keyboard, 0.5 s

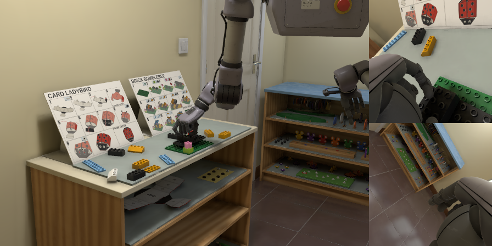R 684 390 1625, 32 95 0, 32 -11 94, 96, tips 15 -12 123, 26 105 124, 5 106 125, -16 106 122, -40 102 103. L 12 498 1675, -2 100 8, 92 -1 39, 15, tips 14 -26 108, 23 -66 109, 5 -45 63, -12 -43 56, -28 -40 51. Base. Camera 1361, 0 25 97, 100 -1 0

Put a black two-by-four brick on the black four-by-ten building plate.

L> d5 f17 s4 x15
